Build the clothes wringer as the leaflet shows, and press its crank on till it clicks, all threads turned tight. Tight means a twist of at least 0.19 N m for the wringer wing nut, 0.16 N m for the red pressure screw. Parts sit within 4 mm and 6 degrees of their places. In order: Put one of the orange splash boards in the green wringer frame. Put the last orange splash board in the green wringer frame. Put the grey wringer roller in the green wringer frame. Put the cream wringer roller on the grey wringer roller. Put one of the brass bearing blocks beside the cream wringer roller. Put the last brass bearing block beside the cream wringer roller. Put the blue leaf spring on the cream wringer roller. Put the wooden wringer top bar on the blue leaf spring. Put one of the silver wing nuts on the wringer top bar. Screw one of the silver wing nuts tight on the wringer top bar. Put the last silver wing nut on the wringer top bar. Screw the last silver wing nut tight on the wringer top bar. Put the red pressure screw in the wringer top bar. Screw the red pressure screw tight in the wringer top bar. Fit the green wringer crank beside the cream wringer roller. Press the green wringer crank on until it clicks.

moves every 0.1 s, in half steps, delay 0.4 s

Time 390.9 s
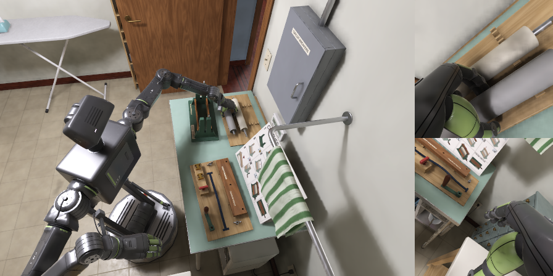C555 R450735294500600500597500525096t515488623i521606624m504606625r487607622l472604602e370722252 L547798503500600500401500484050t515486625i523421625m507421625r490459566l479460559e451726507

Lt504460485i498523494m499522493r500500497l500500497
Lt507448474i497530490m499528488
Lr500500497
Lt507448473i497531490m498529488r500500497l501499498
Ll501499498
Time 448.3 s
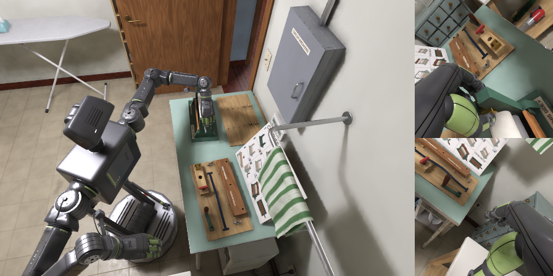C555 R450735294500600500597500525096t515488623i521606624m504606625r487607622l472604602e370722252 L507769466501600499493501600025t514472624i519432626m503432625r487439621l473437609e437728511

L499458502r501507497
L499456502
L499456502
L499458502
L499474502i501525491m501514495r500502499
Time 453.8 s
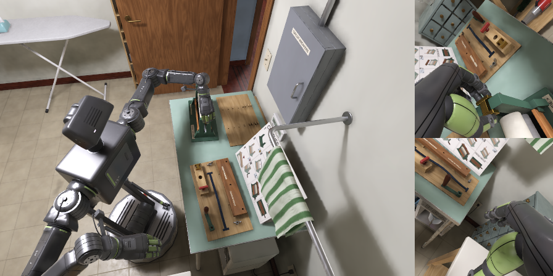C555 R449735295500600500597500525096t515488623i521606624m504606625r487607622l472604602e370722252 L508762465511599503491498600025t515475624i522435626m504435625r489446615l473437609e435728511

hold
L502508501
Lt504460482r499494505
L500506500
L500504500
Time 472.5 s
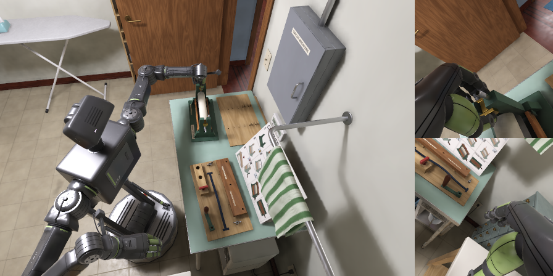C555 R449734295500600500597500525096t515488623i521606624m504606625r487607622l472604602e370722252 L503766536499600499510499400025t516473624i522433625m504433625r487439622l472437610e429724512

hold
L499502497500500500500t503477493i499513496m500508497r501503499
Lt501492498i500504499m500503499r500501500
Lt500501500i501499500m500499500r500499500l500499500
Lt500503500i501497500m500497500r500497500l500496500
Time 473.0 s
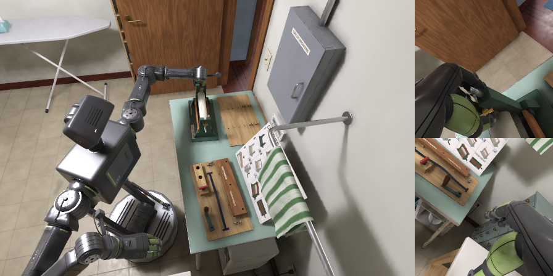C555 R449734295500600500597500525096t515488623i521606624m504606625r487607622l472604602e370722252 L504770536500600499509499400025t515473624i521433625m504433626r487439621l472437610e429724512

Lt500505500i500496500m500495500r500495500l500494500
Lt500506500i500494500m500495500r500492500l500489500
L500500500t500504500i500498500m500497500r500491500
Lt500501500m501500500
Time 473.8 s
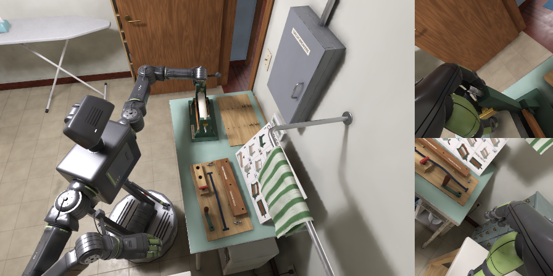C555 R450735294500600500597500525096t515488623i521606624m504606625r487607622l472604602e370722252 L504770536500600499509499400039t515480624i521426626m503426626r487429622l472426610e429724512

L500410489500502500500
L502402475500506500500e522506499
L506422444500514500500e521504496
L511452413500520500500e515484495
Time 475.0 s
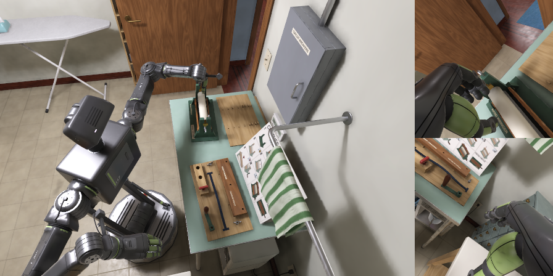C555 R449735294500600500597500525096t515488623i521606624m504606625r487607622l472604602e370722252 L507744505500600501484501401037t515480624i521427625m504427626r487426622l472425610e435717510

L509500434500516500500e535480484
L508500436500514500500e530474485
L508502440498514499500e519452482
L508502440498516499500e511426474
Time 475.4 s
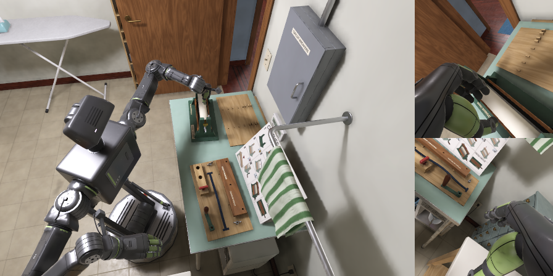C555 R450735294500600500597500525096t515488623i521606624m504606625r487607622l472604602e370722252 L509745486501600501469501405037t515480624i521427625m504427626r487426622l472425610e443713508

L510506421501520498500e516402457
L514518395501524498500e537402440
L514542384501528498500
L514568391500526500500
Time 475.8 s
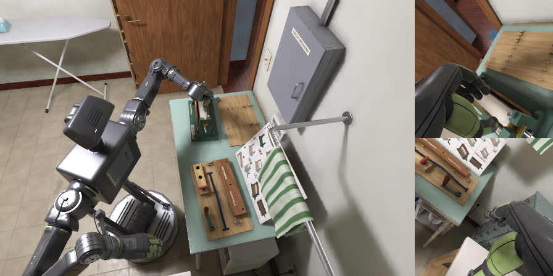C555 R450735294500600500597500525096t515488623i521606624m504606625r487607622l472604602e370722252 L511745471501600501457501410037t515480624i521427625m504427626r487426622l472425610e449706505

L513586403498524499500e577482433
L512592410498522499500e581498428
L509594413499522497500
L511594413499522497500
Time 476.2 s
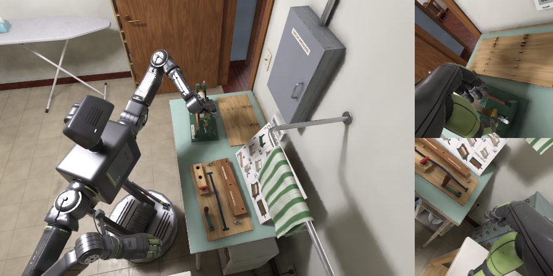C555 R449734294500600500597500525096t515488623i521606624m504606625r487607622l472604602e370722252 L513749451502600502442503418037t515480624i521427625m504427626r487426622l472425610e457687492

L510586420498520499500e574540429
L509574432498518499500e560546441
L506550459499512497500e535530458
L503522484
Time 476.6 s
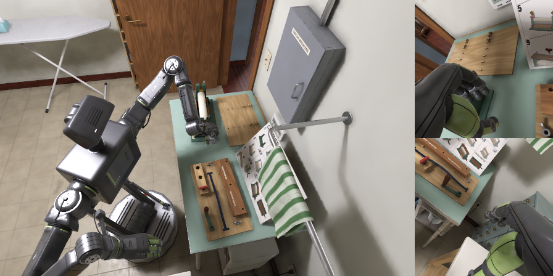C555 R450735294500600500597500525096t515488623i521606624m504606625r487607622l472604602e370722252 L516768431502600502430503429037t515480624i521427625m504427626r487426622l472425610e475684475

hold
hold
hold
L500502500
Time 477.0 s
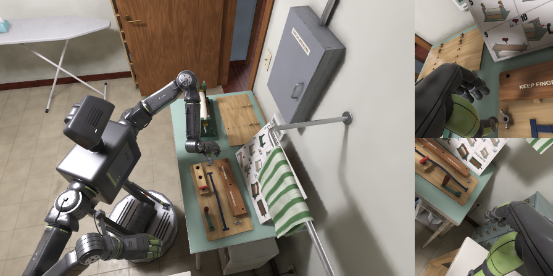C555 R450735294500600500597500525096t515488623i521606624m504606625r487607622l472604602e370722252 L517783416503600502421503438037t515480624i521427625m504427626r487426622l472425610e487691461

hold
Lt500504501i500494501m500497500r500502499
Lt499514502i501483502m500488501r501516492l501505499
Lt500525501i501477501m501477501r502531473l505526488
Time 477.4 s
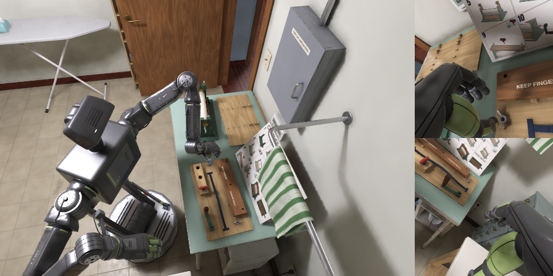C555 R450735294500600500597500525096t515488623i521606624m504606625r487607622l472604602e370722252 L518783416503600501421503439037t515480624i521427625m504427626r487426622l472425610e487692460

Lt500526498i502478499m502472500r502528458l507535470
Lt500518497i501484497m502479499r502515458l505527456
Lm501489498r501503473
hold
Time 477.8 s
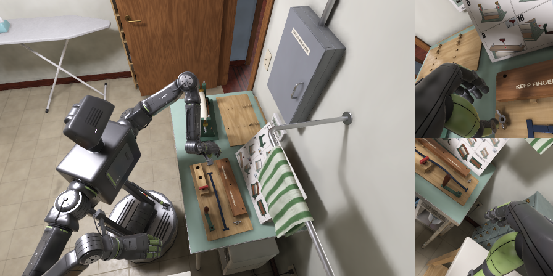C555 R450735294500600500597500525096t515488623i521606624m504606625r487607622l472604602e370722252 L518783416503600501421504439049t515485625i522420627m504423626r488432619l472426609e488692460

Lr500499497
L497492501500502500500r500500499l501500498
L491458501500510500500r500500499l501500498
L483424499500518500500
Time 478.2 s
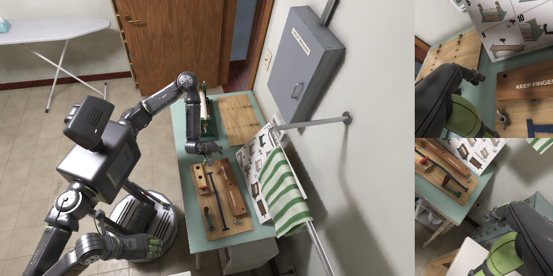C555 R450735294500600500597500525096t515488623i521606624m504606625r487607622l472604602e370722252 L518783416503600501421504439096t515511623i523396625m506395626r490460570l479462567e488692460

L478410500500522500500l500500499
L478410500500524500500l500500499
L480410500500524500500
L480408500500524500500l500499499e449482548
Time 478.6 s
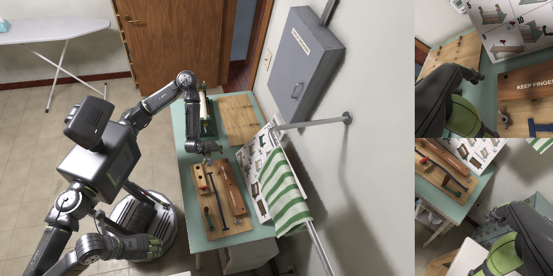C555 R450735294500600500597500525096t515488623i521606624m504606625r487607622l472604602e370722252 L517780416503600501419504441096t515512623i523395624m506394625r490460567l479462562e486689462

L481410498502522501500e456490542
L481410498500522500500l500499499
L481410498499522502500
L483418499500522500500
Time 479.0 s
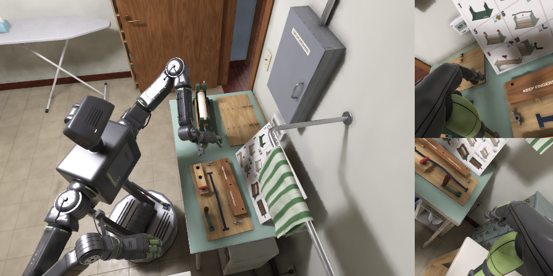C555 R450735294500600500597500525096t515488623i521606624m504606625r487607622l472604602e370722252 L513762415504600501411504454096t515512623i523395624m506394625r490460566l479462561e474682473

L489452500
L496488500500504500500
L500502500
hold
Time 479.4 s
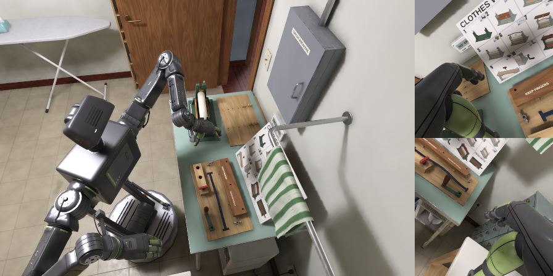C555 R450735294500600500597500525096t515488623i521606624m504606625r487607622l472604602e370722252 L509739415504600500404504472096t515512623i523395624m506394625r490460566l479461560e464680482

hold
hold
hold
L499504502
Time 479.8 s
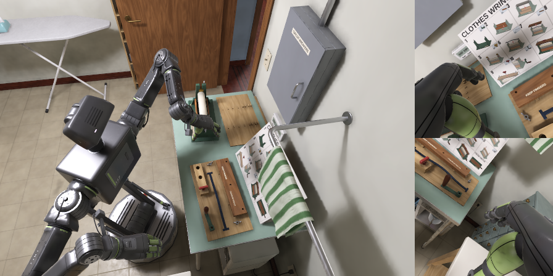C555 R450735294500600500597500525096t515488623i521606624m504606625r487607622l472604602e370722252 L508733415504600500403504478096t515512623i523395624m506394625r490460566l479461560e461679484

hold
L499502502
hold
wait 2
L502500505500498500500
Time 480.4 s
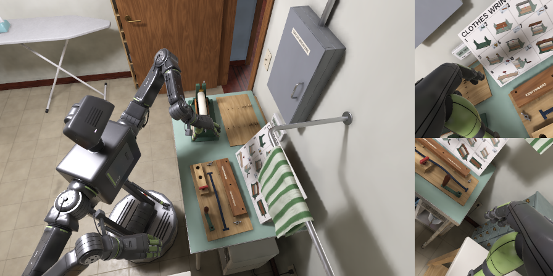C555 R450735294500600500597500525096t515488623i521606624m504606625r487607622l472604602e370722252 L508733415504600500403504478096t515512623i523395624m506394625r490460566l479461560e461680484

L503500512
L505498519498496499500
L508496527499494497500e484504517
L509494534497492497500e477504518
L510496539496490498500e477510523
L512496544494488498500e476516527
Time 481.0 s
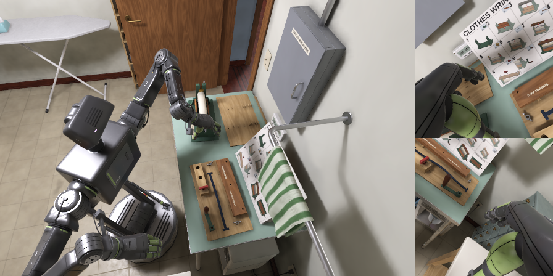C555 R450735294500600500597500525096t515488623i521606624m504606625r487607622l472604602e370722252 L508733416504600500403504477096t515512623i523395624m506394625r490460566l479461560e461680484

L512498549494488498500e472520529
L510500552494488498500e471524531
L511502555492488499500e471530533
L510506554492488499500e473534534
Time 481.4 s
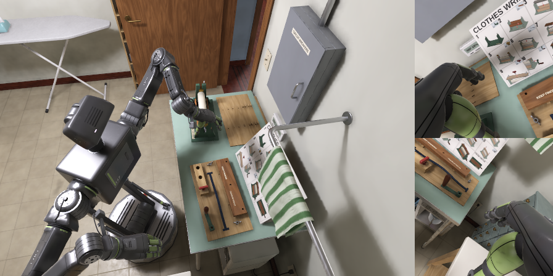C555 R450735294500600500597500525096t515488623i521606624m504606625r487607622l472604602e370722252 L511732424506600497405505470096t515512623i523395624m506394625r490460566l479461560e457682489

L508512553491490501500e475540533
L507518549488492502500e478546532
L508524543488494502500e481552529
L508528536488496503500e487556525
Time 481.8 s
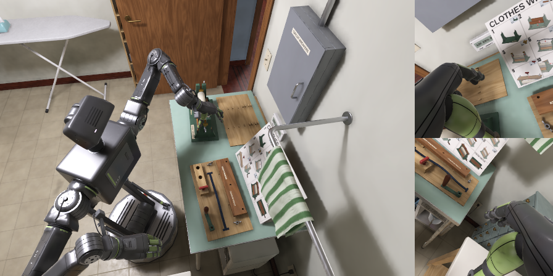C555 R450735294500600500597500525096t515488623i521606624m504606625r487607622l472604602e370722252 L513731435507599492408504462096t515512623i523395624m506394625r490460566l479461560e451688496

L509532525488498503500e493556521
L509536515488502503500e500556515
L509538504490504504500e508560512
L510538491490508504500e517560505
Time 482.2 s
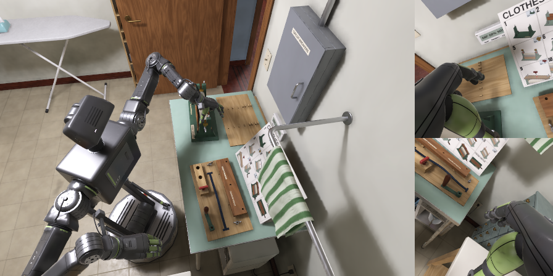C555 R450735294500600500597500525096t515488623i521606624m504606625r487607622l472604602e370722252 L515735444507598484410499457096t515512623i523395624m506394625r490460566l479461560e446698503

L513538479492512503500e526558500
L513536469492514503500e532552496
L514534458495518502500
L515526450497520501500e544544484
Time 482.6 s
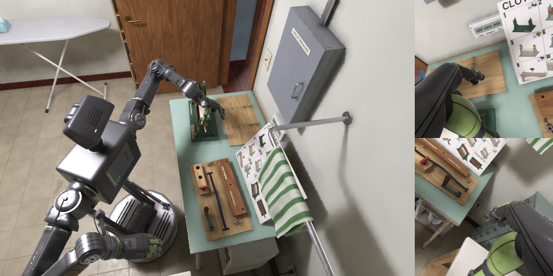C555 R450735294500600500597500525096t515488623i521606624m504606625r487607622l472604602e370722252 L517742446503597474409492459096t515512623i523395624m506394625r490460566l479461560e446711507

Re502500501 L515522445498520499500e549540477
L512518442501522498500e550530475
L509514439503524497500e548512475
L509506439506524496500e547498472
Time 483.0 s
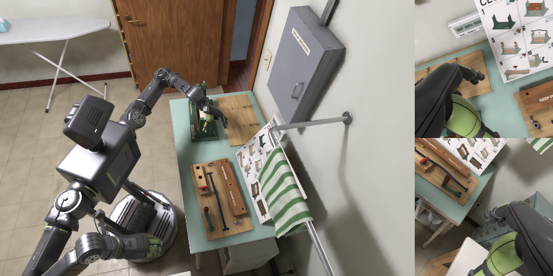C555 R450735294500600500597500525096t515488623i521606624m504606625r487607622l472604602e370722252 L520749439498595470406489469096t515512623i523395624m506394625r490460566l479461560e452723506

L508502440509522495500e547494472
Re497496501 L506500444509522493500e545490471
Re497498501 L506498450512520492500e539486471
L504496454513520490500e536482472
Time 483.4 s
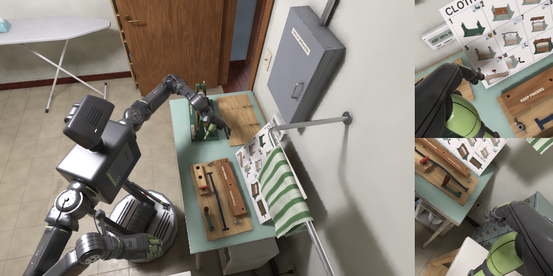C555 R450735294500600500597500525096t515488623i521606624m504606625r487607622l472604602e370722252 L522752425494596472401490487096t515512623i523395624m506394625r490460566l479461560e463729500

Re497498501 L503494458513518490500e531480472
L502492464512516492500e527478472
L502494470512514492500e521474476
L501494477512512492500e518474479
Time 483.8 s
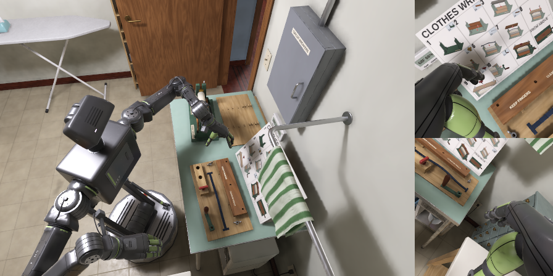C555 R450734294500600500597500525096t515488623i521606624m504606625r487607622l472604602e370722252 L524752415495598480400495501096t515512623i523395624m506394625r490460566l479461560e472727493

L502494481511510494500e517480481
L503492484509508493500e513482484
L503498488507506494500e507482488
L499498491506504496500
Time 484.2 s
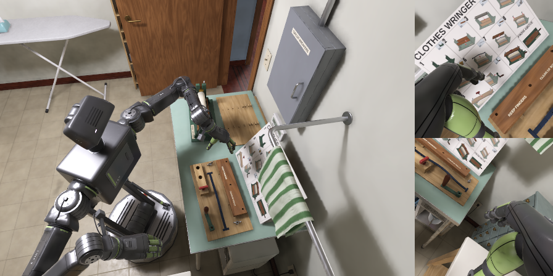C555 R450735294500600500597500525096t515488623i521606624m504606625r487607622l472604602e370722252 L525751407500600491401501515096t515512623i523395624m506394625r490460566l479461560e478722488

L500496496503502497500
hold
hold
hold
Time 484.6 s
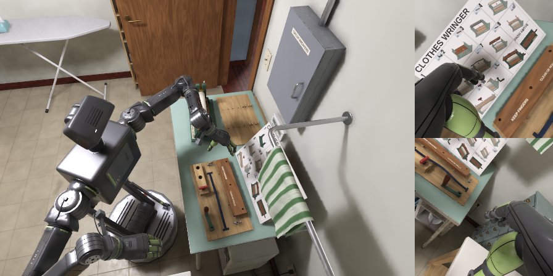C555 R450735294500600500597500525096t515488623i521606624m504606625r487607622l472604602e370722252 L526749404504600498402504520096t515512623i523395624m506394625r490460566l479461560e481718484

L496526479500494500500t500489501i500512501m500512500
L494550452500486500500
L492572431500478500500t500487501i501512500m500512500
L492582421500474500500t500488500i501510500m500512500e555514412
L492592412500472500500t500488500i500511500m500512500
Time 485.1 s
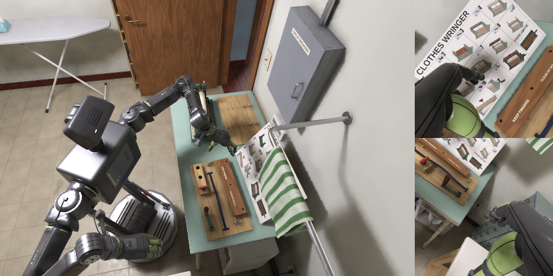C555 R450735294500600500597500525096t515488623i521606624m504606625r487607622l472604602e370722252 L526749403505600499402505521096t515512623i523395624m506394625r490460566l479461560e482717483

L493592410501472498500t500489500i500511500m500512500
L491592414501472498500t500489500i500511500m500512500
L492584421500474500500t500490500i500512500m500512500
L492570436498478499500t500491500i500512500m500512500e512538410
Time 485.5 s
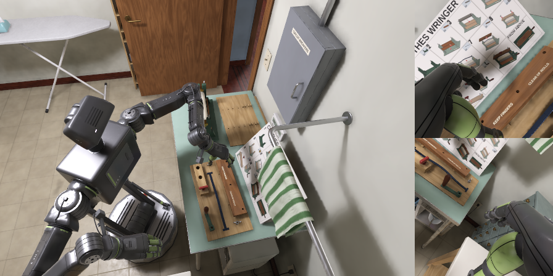C555 R450735294500600500597500525096t515488623i521606624m504606625r487607622l472604602e370722252 L525760392504600499400504509075t515499625i524409626m506407625r490460566l479461560e491720469

L493558451500484500500t500491500i500506500m500505500e506528431
L496532474500492500500t500497500i500504500m500505500
Lt500496500
Lt501496499i500504499m500503499
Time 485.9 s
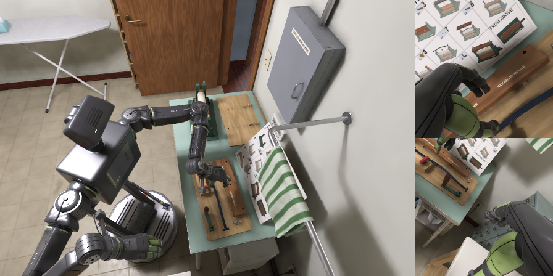C555 R450735294500600500597500525096t515488623i521606624m504606625r487607622l472604602e370722252 L523781371504600501401504486042t515483625i524426626m506425625r490460566l479461560e500729445

L498500504498500499500t502483495i499509497m500508497r500500498l500500498
Lt500499500i500499500m500499500r499500500l501500500
Li500497501m500498501r500500501
L499506502t499507502r500500501l500500501
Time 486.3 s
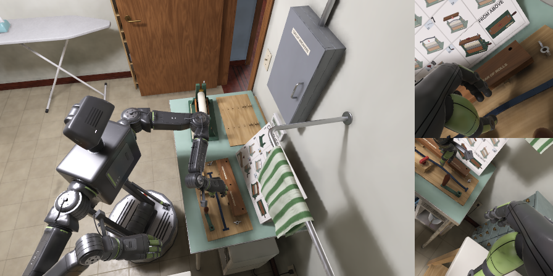C555 R450735294500600500597500525096t515488623i521606624m504606625r487607622l472604602e370722252 L522789364504600501402504479028t515476625i524433626m506432625r490460566l479461560e500733435

L499524502
L499544502
L499550502501500498500
L499542502
